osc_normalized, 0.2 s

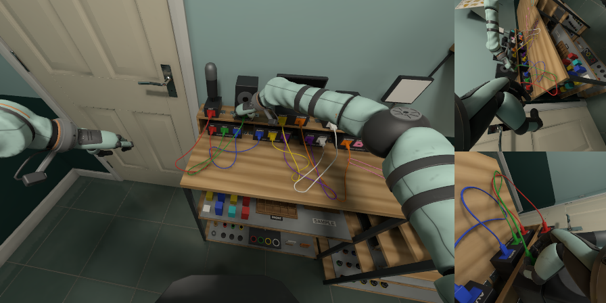R 685 -62 942, 43 -5 -90, 13 99 0, 0, tips 16 30 90, 16 47 92, 6 38 53. L 440 294 1026, 40 17 -90, -37 93 1, 10, tips 14 -23 90, 15 -56 91, 6 -37 62. Base. Head 0 41. Camera 143 2 1366, 66 0 -75, 0 -100 0

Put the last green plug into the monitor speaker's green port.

[-0.001, -0.002, 0.000, 0.000, 0.000, 0.000, 0.93, 0.003, -0.047, 0.013, -0.006, 0.038, 0.014, 0.000, 0.000, 0.000, -0.002, 0.000, 0.001, 0.000, 0.000, 0.000, 0.73, 0.000, 0.000, 0.000, 0.000, 0.000, 0.000, 0.000, 0.000, 0.000, 0.000, 0.000, 0.000, 0.000, 0.000]
